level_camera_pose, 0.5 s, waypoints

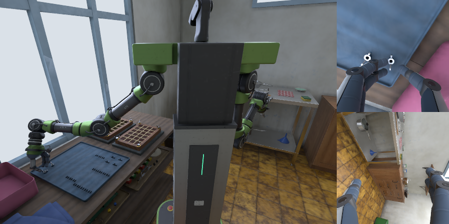R 746 496 1209, 70 28 66, 20 -96 19, 126, tips 0 -75 146, 12 74 147, -12 74 147. L -715 668 759, 1 100 0, -7 0 -100, 20, tips 0 19 145, 12 -18 146, -12 -18 147. Base. Camera 721, 0 40 92, 100 1 0
R686624552570528566520404519126t500500500i500500500m500500500 L321667440501600500493500400020t500500500i500500500m500500500 B500500500

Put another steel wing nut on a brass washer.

L321675440500600500493500400020
